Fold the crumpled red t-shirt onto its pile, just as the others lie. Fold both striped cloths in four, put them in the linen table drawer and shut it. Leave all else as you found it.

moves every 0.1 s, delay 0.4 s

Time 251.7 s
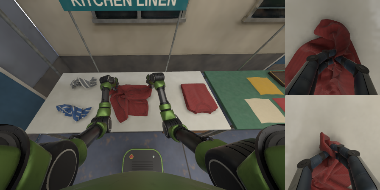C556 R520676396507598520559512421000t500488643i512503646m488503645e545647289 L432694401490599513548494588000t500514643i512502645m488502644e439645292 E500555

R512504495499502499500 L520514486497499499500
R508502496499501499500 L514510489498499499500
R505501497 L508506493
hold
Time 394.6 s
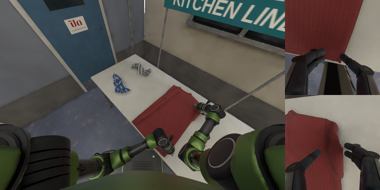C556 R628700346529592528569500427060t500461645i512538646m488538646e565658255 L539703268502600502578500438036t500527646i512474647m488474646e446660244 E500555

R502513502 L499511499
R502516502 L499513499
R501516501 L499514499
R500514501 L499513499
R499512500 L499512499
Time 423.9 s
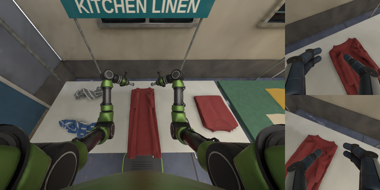C556 R529656392475573563587488548054t500464646i512535646m488535646e556649286 L471656392526574563586512451056t500537645i512464647m488464646e443649287 E500555

R500533499e500529500 L500533499e500529500
R500532499e500529500 L500532499e500529500
R500529499e500528501 L500529499e500528501
R500527499e500528501 L500527499e500528501
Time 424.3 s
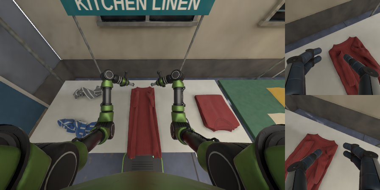C556 R529657392475573563587488548054t500464646i512535646m488535646e556648286 L471657392526574563586512451056t500537645i512464647m488464646e443648287 E500555

R500526499e500528502 L500527499e500528502
R500528499e500528501 L500528499e500529501
R500528499e500528501 L500528499e500528501
R500525499e500527502 L500525499e500527502
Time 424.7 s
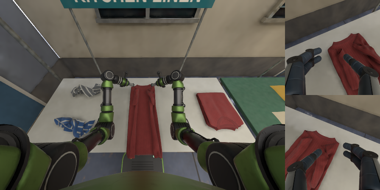C556 R529658392475573563587488548054t500464646i512535646m488535646e556648285 L471658392526574563586512451056t500537645i512464647m488464646e443648286 E500555

R500519499e500525504 L500519499e500525504
hold
hold
hold
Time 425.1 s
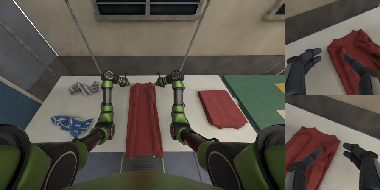C556 R529658392475573563587488548054t500464646i512535646m488535646e556648285 L471658392526574563586512451056t500537645i512464647m488464646e443648286 E500555

hold
R500501499t500501500i500499500m500499500 L500500499t500499500i500501500
R500502501499499500500t500503499i500498500m500498500 L500502501499501500500t500495500i500505500m500505500
R500504504498498499500t500514497i500490499m500490499 L500504503498502501500
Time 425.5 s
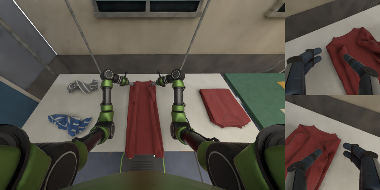C556 R529656392475573563587488548054t500464646i512535646m488535646e556649286 L471656392526574563586512451056t500537645i512464647m488464646e443649287 E500555

R500508510496495498500t500503500i500498500m500498500 L501508508496504502500t500499500i500501500m500501500
R499512515494493497500t500513497i500489498m500489498 L502512512494506503500t500494499i500505499m500504499
R499517521491491496500t500496501i500501500m500501500 L502516517492508504500t500499500i500502500m500502500
R498520524490490496500i500502501m500502501 L502520520490509504500t500495499i500504499m500504500
R498521526489489495500 L503521522489510504500t500501500i500499500m500500501
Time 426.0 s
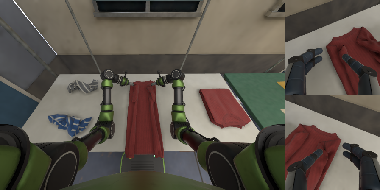C556 R529657392475574562586488549047t500469645i512532646m488532646e556648287 L471657392526574562586512450049t500533645i512467647m488467646e443648288 E500555

R498521526489489495500 L503522522488510505500
R499520524489489496500 L503519520489509505500m500499500
R499517521490490496500 L503517517490508504500
R499513516492492497500 L502513512493507503500
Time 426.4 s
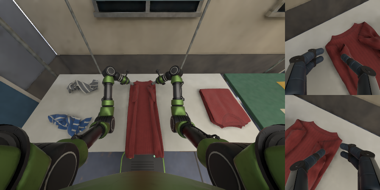C556 R528662398473580554581489557040t500471645i512528646m488529646e556643296 L471662397528580554581511443043t500530645i512470646m488470646e443644295 E500555

R499508511495495498500 L501509508495505502500
hold
R500502501499499499500 L500501501
hold
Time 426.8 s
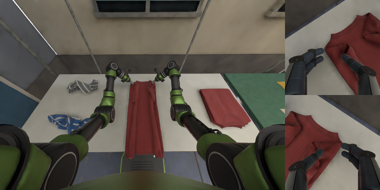C556 R528669406471587540574493567045t500468645i512530647m488530647e556632309 L472669403528587541575507434044t500531645i512470646m488470647e444634307 E500555

hold
hold
hold
R500502500 L500503500
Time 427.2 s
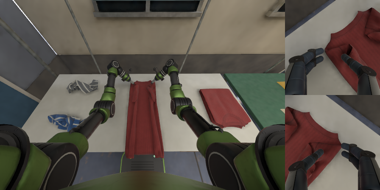C556 R528671408471589535570495571045t500468645i512530647m488530647e555626315 L472671406529589536571505430045t500531645i512469646m488470646e444629312 E500555

R500505501 L500506502
R500510503 L500511503
R500514504 L500514504
R500517503 L500516503
R500517502 L500517502
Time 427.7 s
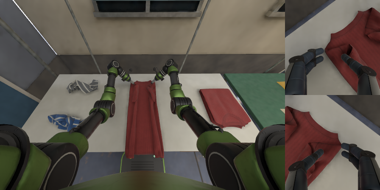C556 R528672409471589535570495571045t500468645i512530647m488530647e555625315 L473671406528589535571505430045t500531645i512469646m488470646e444629312 E500555

R500515501 L500515501
R500512500 L500513500
R500509499 L500509499
R500506498 L500506499
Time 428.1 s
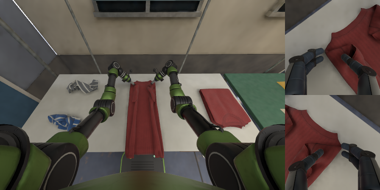C556 R528676410471589535570495571045t500468645i512530647m488530647e555624316 L473676407529589535571505430045t500531645i512469646m488470646e444628313 E500555

hold
R500501498
hold
hold
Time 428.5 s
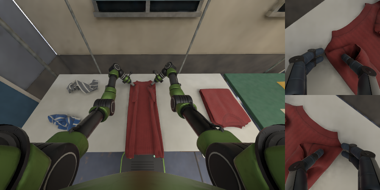C556 R528680411471589535570495571045t500468645i512530647m488530647e555623317 L473680408529589535571505430045t500531645i512469646m488470646e444627313 E500555

Lt500501501
hold
Rt500500501
hold
hold
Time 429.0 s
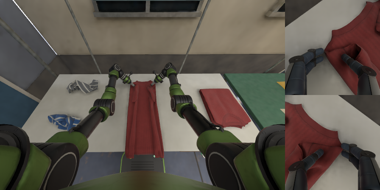C556 R528681411471589535570495571045t500468645i512530647m488530647e555623317 L473681408529589535572505430045t500531646i512469646m488470646e444627314 E500555

L501499498
hold
hold
Lt500501500
Rt500499500
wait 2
R499499497t500506500i500494500m500495500 L501499498t500495500i500504500m500505500
R498499496 L502499497
R497499496t500506500i500494500m500495500 Lt500494500i500504500m500505500
R497499496t500506500i500494500m500495500 L502499496t500494500i500504500m500505500
R497499496t500506500i500494500m500495500 L502499497t500494499i500504500m500505500
R497500496t500506500i500494500m500495500 L503499496t500494499i500504500m500505500
